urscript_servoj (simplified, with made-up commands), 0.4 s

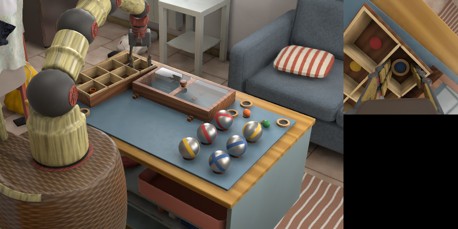R joints -22 63 14 43 1 60 -17, 782 313 41, 0 1 -100, 63 -78 -1, 51. Torso joints 291. Base. Camera -704 -912 1045, 68 49 -54, 58 -82 0
servoj([-0.3887, 1.0987, 0.2434, 0.7467, 0.0162, 1.0440, -0.3000])
rq_move(156)
set_torso([0.291])
set_base([0.000, 0.000, 0.0000])

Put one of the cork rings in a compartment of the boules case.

servoj([-0.3816, 1.0269, 0.2307, 0.7776, 0.0163, 1.0964, -0.3105])
rq_move(155)
set_base([0.000, 0.000, 0.0001])
